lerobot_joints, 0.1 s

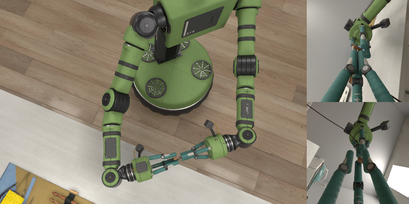R joints 55 43 -23 42 136 -103 -60, 553 -295 142, 11 99 3, -91 8 41, 19. L joints 66 -19 -26 33 -79 66 -110, 556 -260 156, -11 -99 -3, -86 11 -50, 2. Torso joints 533. Camera 559 -385 1105, -23 10 -97, 38 92 1
{"right_j1.pos": 55.1, "right_j2.pos": 43.5, "right_j3.pos": -23.2, "right_j4.pos": 41.7, "right_j5.pos": 136.3, "right_j6.pos": -102.7, "right_j7.pos": -60.1, "right_grip.pos": 19, "left_j1.pos": 65.7, "left_j2.pos": -19.1, "left_j3.pos": -26.5, "left_j4.pos": 33.2, "left_j5.pos": -79.2, "left_j6.pos": 66.2, "left_j7.pos": -109.8, "left_grip.pos": 2, "t1.pos": 532.6}

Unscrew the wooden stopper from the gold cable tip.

{"right_j1.pos": 55.1, "right_j2.pos": 43.5, "right_j3.pos": -23.2, "right_j4.pos": 41.7, "right_j5.pos": 136.3, "right_j6.pos": -102.7, "right_j7.pos": -60.1, "right_grip.pos": 19, "left_j1.pos": 65.7, "left_j2.pos": -19.1, "left_j3.pos": -26.5, "left_j4.pos": 33.2, "left_j5.pos": -79.2, "left_j6.pos": 66.2, "left_j7.pos": -109.8, "left_grip.pos": 0, "t1.pos": 532.6}
